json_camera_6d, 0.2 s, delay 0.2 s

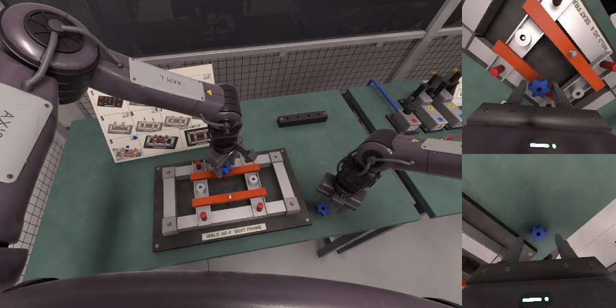R 302 156 697, 0 56 83, 84 45 -30, 66. L -18 44 716, 0 56 83, -66 62 -42, 53. Base. Head 3 56. Camera 710, 0 -56 -83
{"right": {"position": [0.302, 0.156, 0.697], "rotation": [0.542, -0.697, 0.469, 0.840, 0.451, -0.301], "gripper": 0.066}, "left": {"position": [-0.018, 0.044, 0.716], "rotation": [0.752, 0.545, -0.371, -0.659, 0.623, -0.421], "gripper": 0.053}, "base": [0.000, 0.000, 0.000], "head": [0.045, 0.971]}

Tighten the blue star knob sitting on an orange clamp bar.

{"right": {"position": [0.302, 0.156, 0.697], "rotation": [0.542, -0.697, 0.469, 0.840, 0.451, -0.300], "gripper": 0.066}, "left": {"position": [-0.019, 0.044, 0.717], "rotation": [0.994, -0.088, 0.058, 0.106, 0.822, -0.560], "gripper": 0.053}, "base": [0.000, 0.000, 0.000], "head": [0.044, 0.971]}
